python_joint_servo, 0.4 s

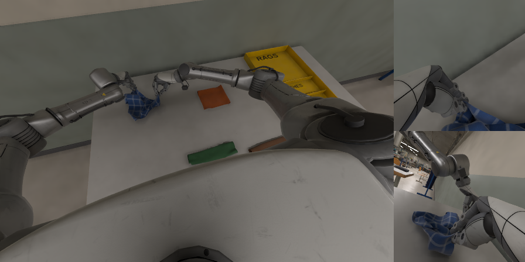R joints 51 34 -60 84 102 -27 -34, 679 28 884, 3 50 -86, 40 78 47, 0, tips 17 41 136, 27 55 136, 8 52 136, -11 47 60. L joints 56 41 -75 79 33 -38 68, 787 164 861, 9 -15 -98, -99 13 -11, 0, tips 17 -42 136, 27 -53 135, 8 -53 136, -11 -47 60. Torso joints 785. Base. Camera 116 -19 1462, 41 -14 -90, -31 -95 0
right.servo_j([0.885, 0.592, -1.041, 1.469, 1.772, -0.471, -0.599])
right.gripper.move(0.000)
right.move_thumb(0.017, 0.041, 0.136)
right.move_index(0.027, 0.055, 0.136)
right.move_middle(0.008, 0.052, 0.136)
right.move_ring(-0.011, 0.047, 0.060)
left.servo_j([0.970, 0.723, -1.300, 1.384, 0.569, -0.669, 1.185])
left.gripper.move(0.000)
left.move_thumb(0.017, -0.042, 0.136)
left.move_index(0.027, -0.053, 0.135)
left.move_middle(0.008, -0.053, 0.136)
left.move_ring(-0.011, -0.047, 0.060)
torso.move(0.785)
base.move(0.000, 0.000, 0.000)

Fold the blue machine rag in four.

right.servo_j([0.881, 0.596, -1.018, 1.468, 1.792, -0.491, -0.631])
right.move_thumb(0.020, 0.064, 0.128)
right.move_index(0.023, 0.045, 0.132)
right.move_middle(0.006, 0.042, 0.130)
right.move_ring(-0.011, 0.046, 0.060)
left.servo_j([0.975, 0.734, -1.295, 1.404, 0.574, -0.685, 1.188])
left.move_thumb(0.020, -0.065, 0.127)
left.move_index(0.023, -0.043, 0.132)
left.move_middle(0.006, -0.043, 0.131)
left.move_ring(-0.011, -0.046, 0.061)
